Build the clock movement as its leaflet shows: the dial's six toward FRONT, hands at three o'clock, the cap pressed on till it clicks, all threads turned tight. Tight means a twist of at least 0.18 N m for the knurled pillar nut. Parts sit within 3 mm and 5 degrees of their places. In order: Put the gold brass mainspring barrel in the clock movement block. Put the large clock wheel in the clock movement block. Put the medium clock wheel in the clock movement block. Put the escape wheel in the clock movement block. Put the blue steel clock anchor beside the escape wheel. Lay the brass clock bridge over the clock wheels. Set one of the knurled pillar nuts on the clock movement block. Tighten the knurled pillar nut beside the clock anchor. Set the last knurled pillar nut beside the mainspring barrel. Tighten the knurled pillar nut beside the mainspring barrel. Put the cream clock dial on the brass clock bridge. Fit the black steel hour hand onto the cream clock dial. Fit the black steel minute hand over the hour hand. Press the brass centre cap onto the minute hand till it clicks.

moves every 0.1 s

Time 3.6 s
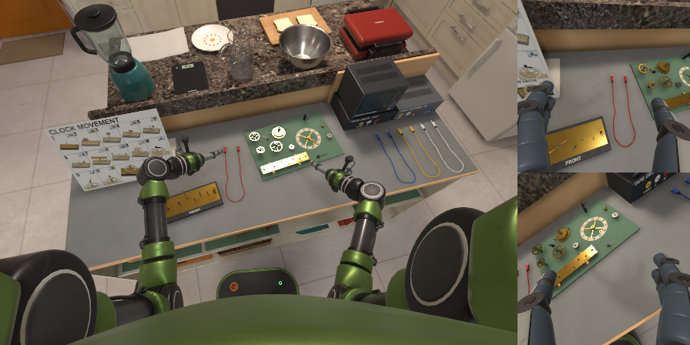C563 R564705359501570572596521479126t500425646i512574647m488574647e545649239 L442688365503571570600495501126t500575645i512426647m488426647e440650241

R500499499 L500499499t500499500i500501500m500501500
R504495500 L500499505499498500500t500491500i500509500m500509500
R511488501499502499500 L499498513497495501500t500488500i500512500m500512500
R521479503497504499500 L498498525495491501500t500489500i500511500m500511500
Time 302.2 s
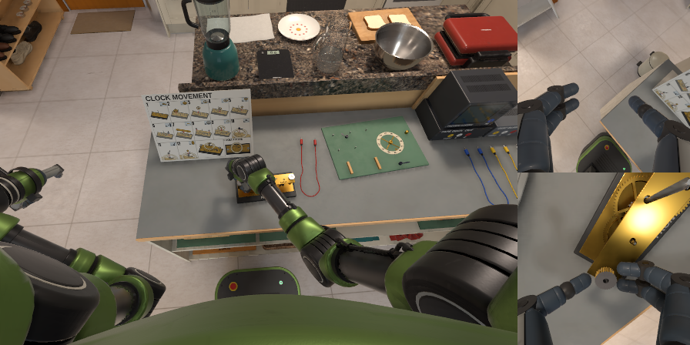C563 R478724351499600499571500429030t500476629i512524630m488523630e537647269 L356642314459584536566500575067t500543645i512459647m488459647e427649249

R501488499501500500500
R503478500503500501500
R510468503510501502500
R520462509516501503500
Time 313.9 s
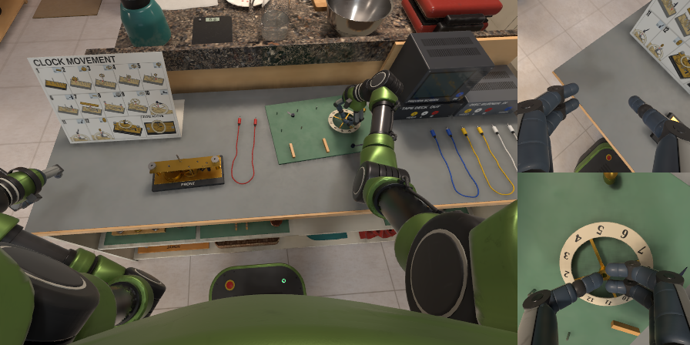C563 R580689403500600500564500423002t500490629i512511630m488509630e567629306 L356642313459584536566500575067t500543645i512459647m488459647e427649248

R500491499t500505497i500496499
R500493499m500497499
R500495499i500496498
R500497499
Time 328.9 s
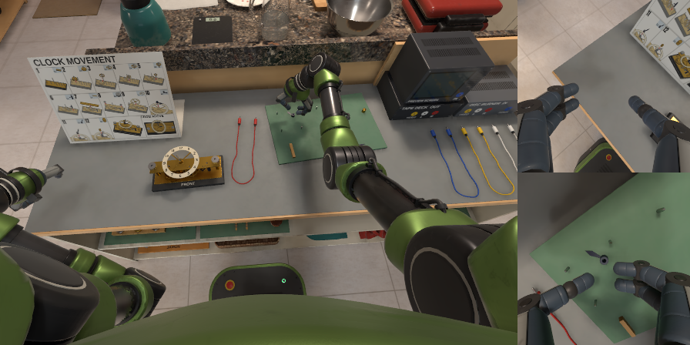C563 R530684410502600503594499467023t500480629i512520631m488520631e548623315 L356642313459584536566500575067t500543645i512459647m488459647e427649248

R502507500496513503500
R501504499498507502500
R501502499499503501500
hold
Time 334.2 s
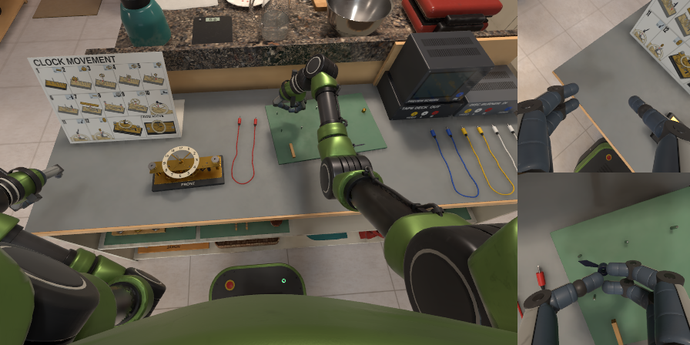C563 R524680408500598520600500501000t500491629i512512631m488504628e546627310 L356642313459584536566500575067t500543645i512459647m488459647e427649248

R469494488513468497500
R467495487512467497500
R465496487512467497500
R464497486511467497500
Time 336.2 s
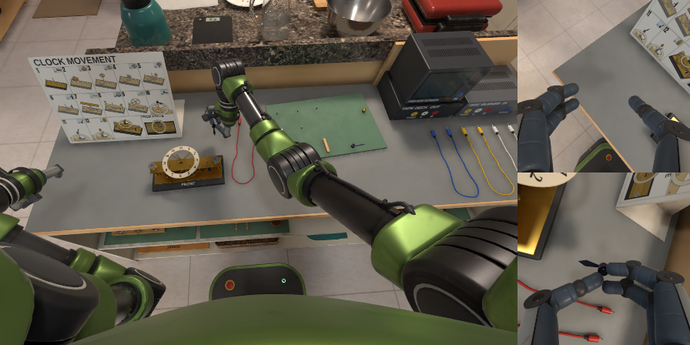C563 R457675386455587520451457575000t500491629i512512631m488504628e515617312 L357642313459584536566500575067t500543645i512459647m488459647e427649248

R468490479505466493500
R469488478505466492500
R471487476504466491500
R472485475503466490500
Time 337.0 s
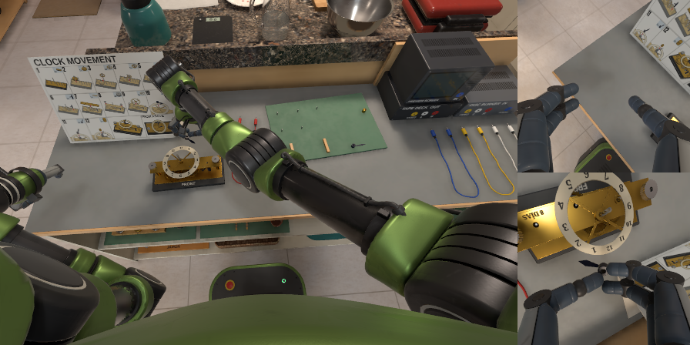C563 R436666369470595494405470507000t500491629i512512631m488504628e495603309 L357642313459584536566500575067t500543645i512459647m488459647e428649248

R482486468503469486500
R484488468504470485500
R489493471505473486500
R493497476506477488500
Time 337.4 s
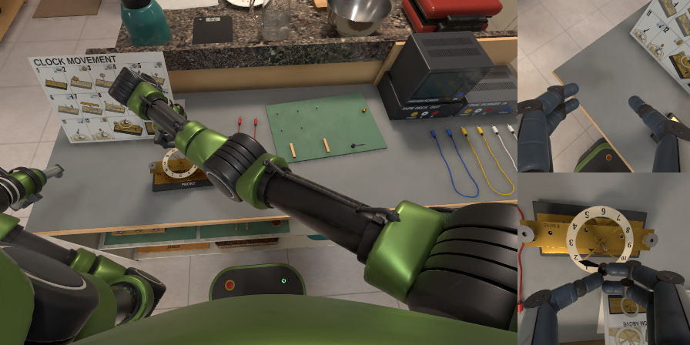C563 R431662359488599490404486474000t500491629i512512631m488504628e486599302 L357642313459584536566500575067t500543645i512459647m488459647e428649249

R499503481507484492500
R502506487507489495500
R504506492505494497500
Ri500493496
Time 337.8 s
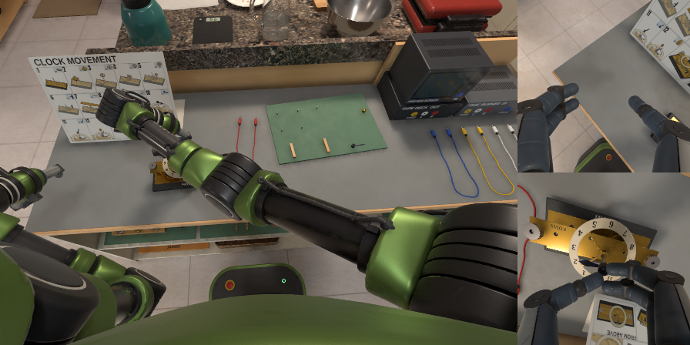C563 R430664353500600498411499454000t500491629i512512631m488504628e485605296 L357642314459584536566500575067t500543645i512459647m488459647e428649249

hold
hold
R501500500499501500500
R501501500497501499500
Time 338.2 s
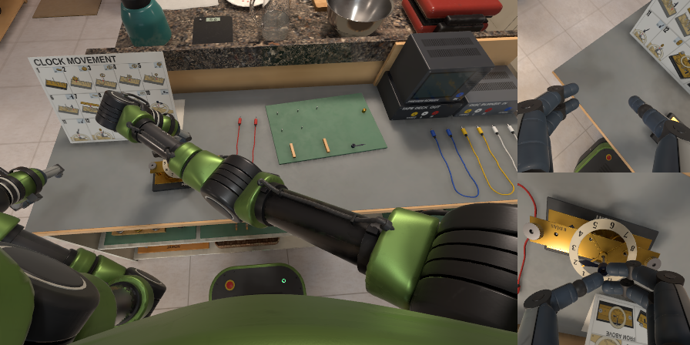C563 R430664353500600498411499454000t500491629i512512631m488504628e485605296 L357642314459584536566500575067t500543645i512459647m488459647e428649249

R501502500
R501504499
R502505498
R501504499
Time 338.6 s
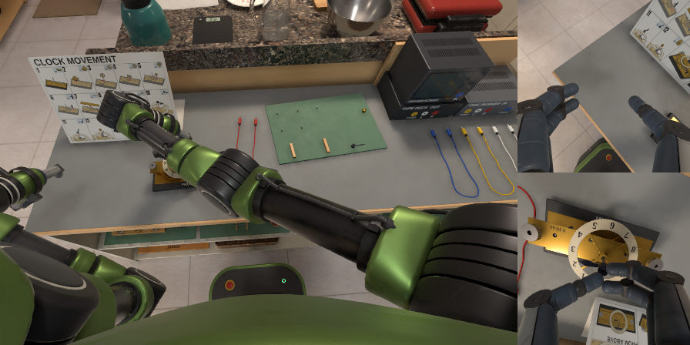C563 R430666353501600495411499455000t500491629i512512631m488504628e484603297 L357642314459584536566500575067t500543645i512459647m488459647e428649249

R501503499
R501502499
hold
hold
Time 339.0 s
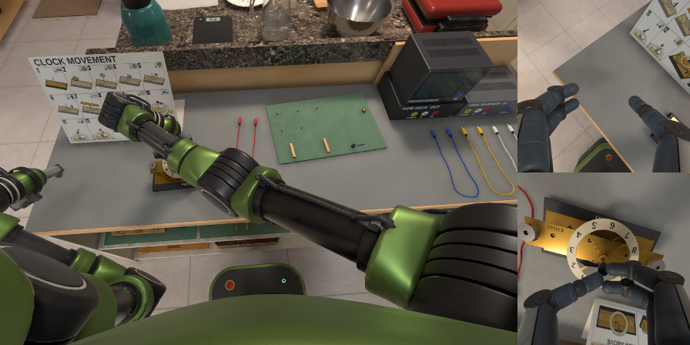C563 R430667353501600496411499455000t500491629i512512631m488504628e484602297 L357642314459584536566500575067t500543645i512459647m488459647e428649249

hold
R501503499500500499500
R501508499
R501513499499500499500
R502515499
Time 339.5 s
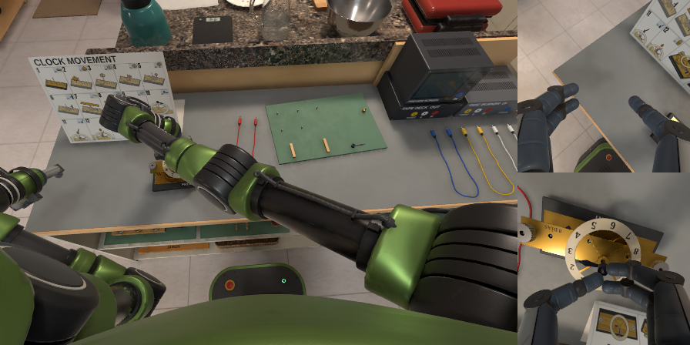C563 R430670353502600495411500455000t500491629i512512631m488504628e482599298 L357642314459584536566500575067t500543645i512459647m488459647e428649249

R502513499
R502510499
R501505498
hold
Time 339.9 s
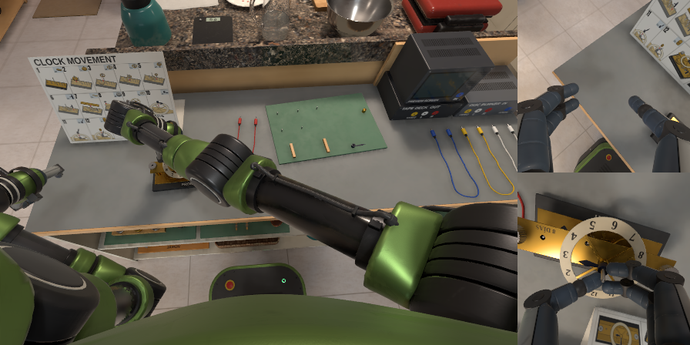C563 R430674353503600494411500455000t500491629i512512631m488504628e480594300 L357642314459584536566500575067t500543645i512459647m488459647e428649249

hold
hold
R502500499t500503499i500495497
Rt500501500i500498499
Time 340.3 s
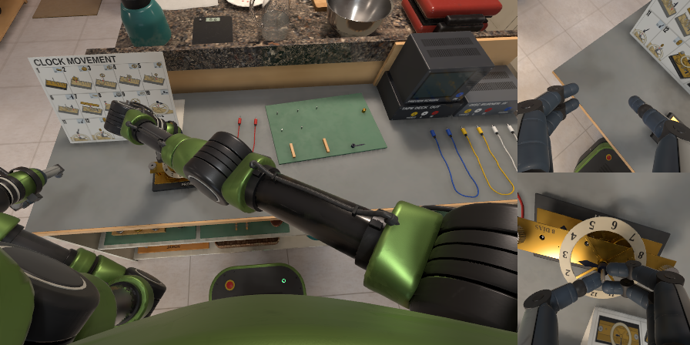C563 R430674353502600495411500455000t500491629i512512631m488504628e480593300 L357642314459584536566500575067t500543645i512459647m488459647e428649249

Rt500499500i500501500m500501500
Rt500498500i500502500m500502500
Rt500496500i500504500m500504500
Rt500495500i500505500m500505500
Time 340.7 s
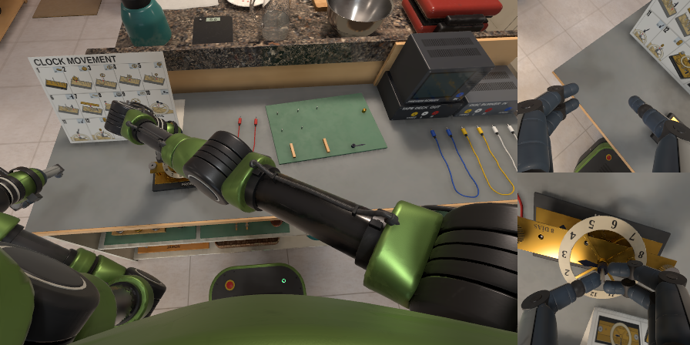C563 R430675353502600494411500455005t500488629i512514631m488507628e480593300 L357642314459584536566500575067t500543645i512459647m488459647e428649249

Rt500491500i500507500m500512501
Ri500505500m500511502
hold
R502498498
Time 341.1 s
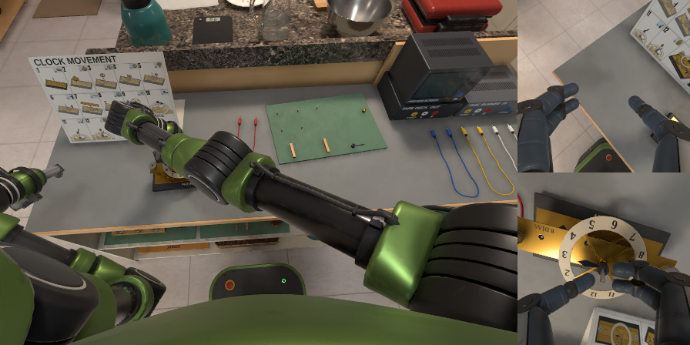C563 R430675353502600495411500455021t500481629i512519631m488517630e480593300 L357642314459584536566500575067t500543645i512459647m488459647e428649249

R502497498t500499501m500502501
R502489498
R502479499501499500500
R502470500502496500500
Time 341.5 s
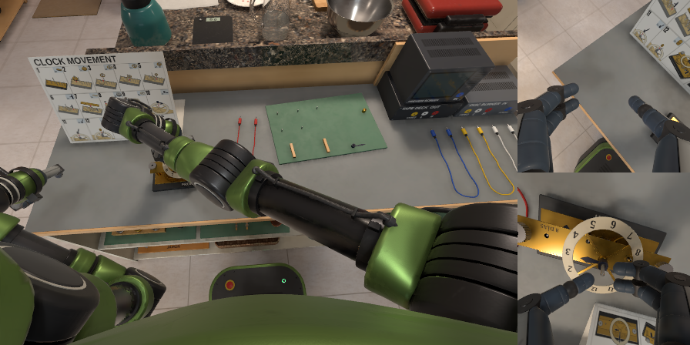C563 R430670353502600495411500454022t500480630i512520631m488519631e482597299 L357642314459584536566500575067t500543645i512459647m488459647e428649249

R503467501505492500500
R511473505509489502500
R521480508513488503500
R532486511515489504500
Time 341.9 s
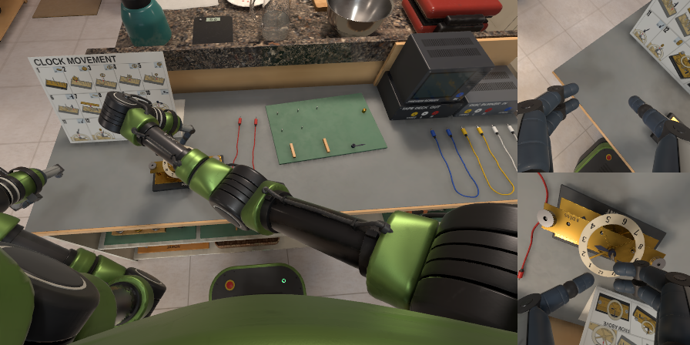C563 R434661356500600507418504443022t500480630i512520631m488519631e489612293 L357642314459584536566500575067t500543645i512459647m488459647e428649249

R547491511517491505500
R562497510518494506500
R571503508517498506500
R574507507515500505500
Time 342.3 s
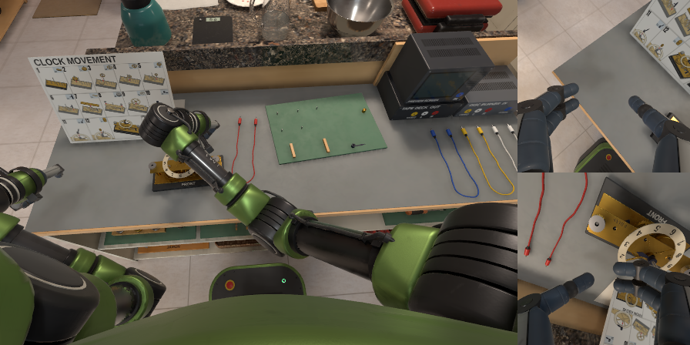C563 R454660360491596526421510439022t500480630i512520631m488519631e507632284 L357642314459584536566500575067t500543645i512459647m488459647e427649249

R573509507513501504500
R573510508511501503500
R572510508509501503500
R572510508508501502500
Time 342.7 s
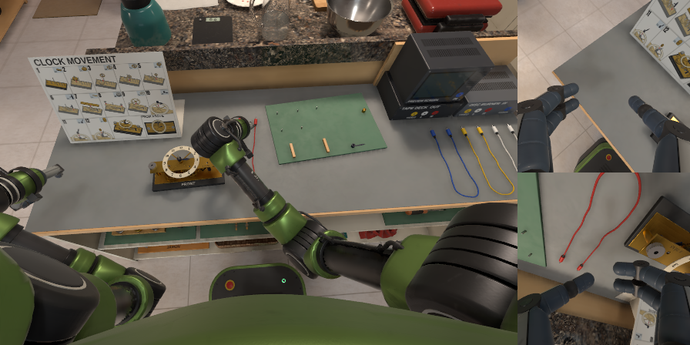C563 R480664363487591539420514442022t500480630i512520631m488519631e526644274 L357642314459584536566500575067t500543645i512459647m488459647e427649249

R572511508506501501500
R571511508504501500500
R571511508
R571510508
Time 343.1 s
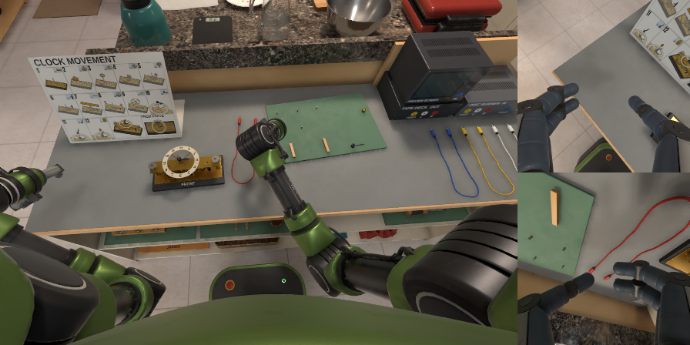C563 R505668367487590542419515443022t500480630i512520631m488519631e540648265 L356642314459584536566500575067t500543645i512459647m488459647e427649249

R571510508500501499500
R571510508499502499500
R571510508497502498500
R571510509496502498500
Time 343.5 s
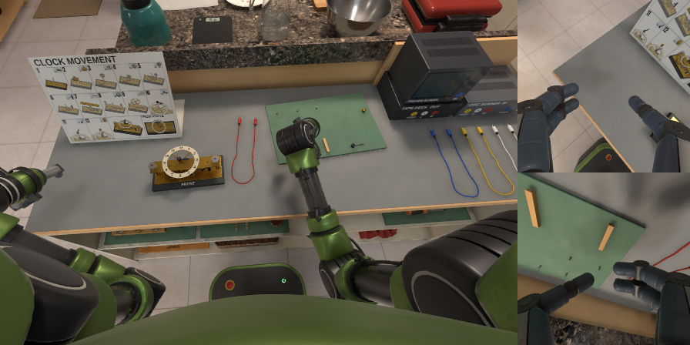C563 R530672370489591540419515444022t500480630i512520631m488519631e547650259 L356642314459584536566500575067t500543645i512459647m488459647e427649249

R571511509494502497500
R571511509492502497500
R571511509490501496500
R571511509489501496500
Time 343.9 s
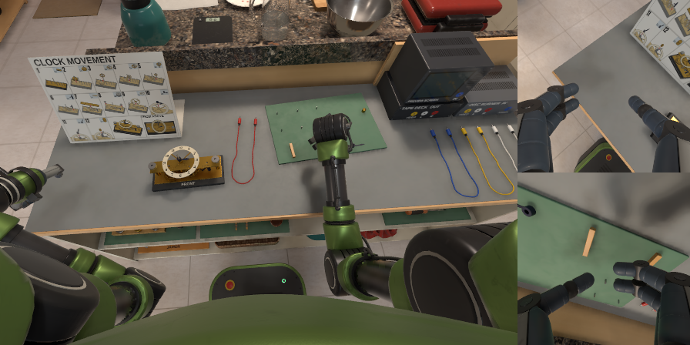C563 R555676373492595530418511443022t500480630i512520631m488519631e549649262 L356642314459584536566500575067t500543645i512459647m488459647e427649249

R569512509487501496500
R566513509486501496500
R558514508485501496500
R549515507485501496500
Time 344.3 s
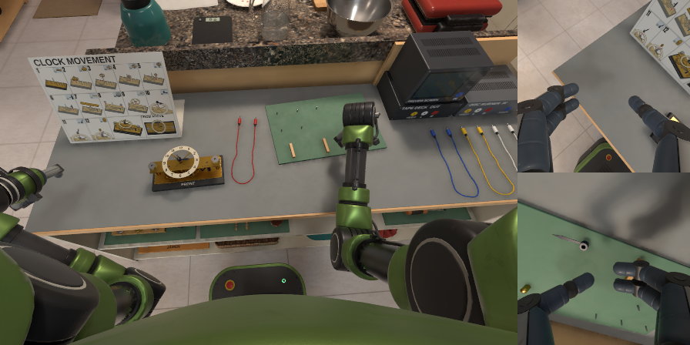C563 R575681375496599516418505443022t500480630i512520631m488519631e553647273 L356642314459584536566500575067t500543645i512459647m488459647e427649249

R533515504486501496500
R518514502488501497500
R507509501
R502503500
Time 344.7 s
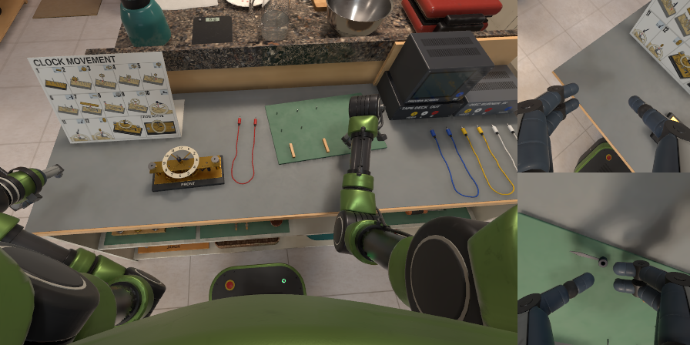C563 R584686376499600500418499443022t500480630i512520631m488519631e555644282 L356642313459584536566500575067t500543645i512459647m488459647e427649249

hold
R500499499500500499500
hold
hold
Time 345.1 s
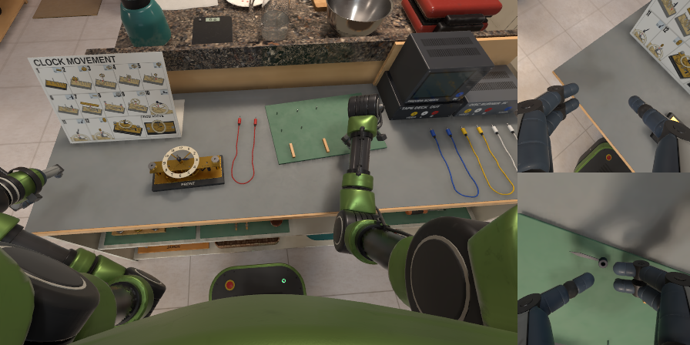C563 R584686376500600500418500443022t500480630i512520631m488519631e555644282 L356642314459584536566500575067t500543645i512459647m488459647e427649249

R500504499
R500508499
R500512499
R501513499
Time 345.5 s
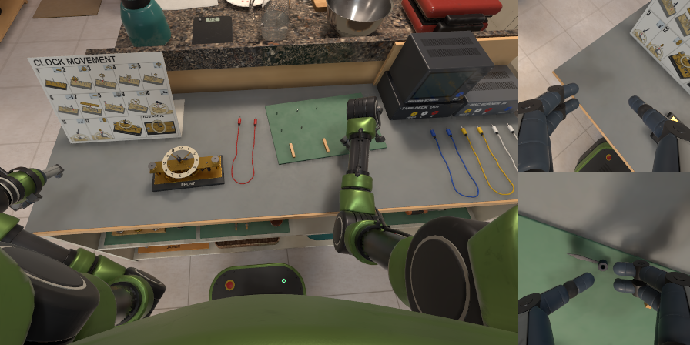C563 R584689376500600500418500443022t500480630i512520631m488519631e555644282 L356642314459584536566500575067t500543645i512459647m488459647e427649249

R501512499
R500510499
hold
hold
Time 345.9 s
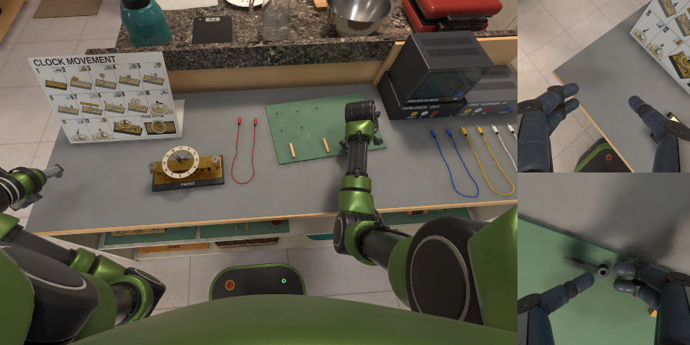C563 R584692376500600500418500443022t500480630i512520631m488519631e555644281 L356642314459584536566500575067t500543645i512459647m488459647e427649249

hold
R501500499
hold
Rt500505500i500495500m500496500
Rm500495500
Rt500506500i500494500m500495500
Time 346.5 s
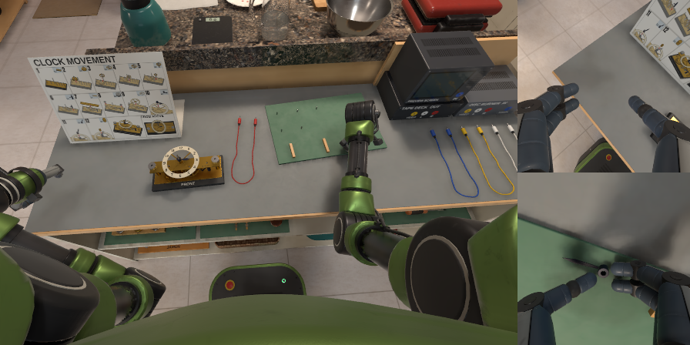C563 R584692376500600500418500443015t500484630i512516631m488515631e555644281 L356642314459584536566500575067t500543645i512459647m488459647e427649249

Rt500506500i500494500m500495500
Rt500505500i500494500m500495500
Rt500506500i500494500m500495500
Rt500500499i500499499m500495500
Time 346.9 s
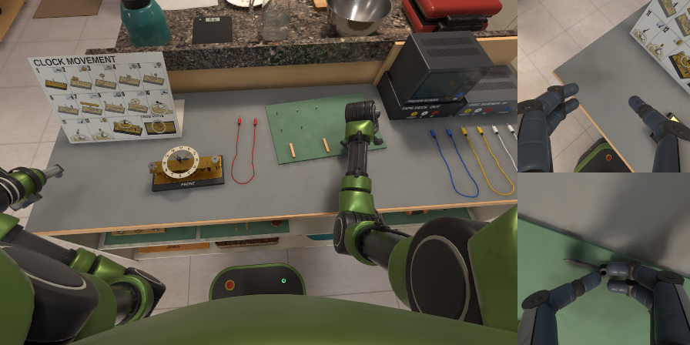C563 R584692376500600500418500443005t500489631i512512632m488510631e555644281 L356642314459584536566500575067t500543645i512459647m488459647e427649249

Rm500495500
Rm500495500
Rt500503499i500497499m500500499
Rt500506498i500496499m500500499
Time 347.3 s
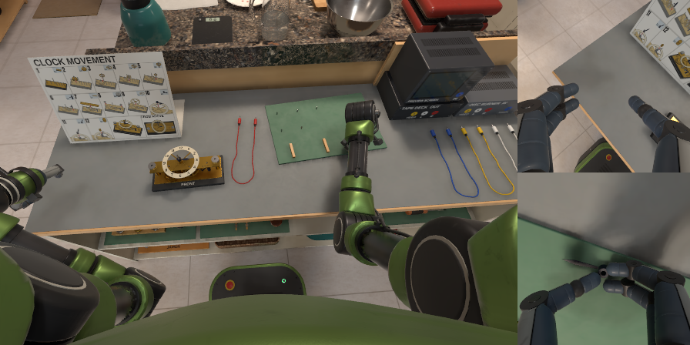C563 R584692376500600500418500443004t500488629i512512631m488506630e555644281 L356642314459584536566500575067t500543645i512459647m488459647e427649249

hold
Rm500500499
R500500499i500495498
R500499499t500503499i500494497m500499499
hold
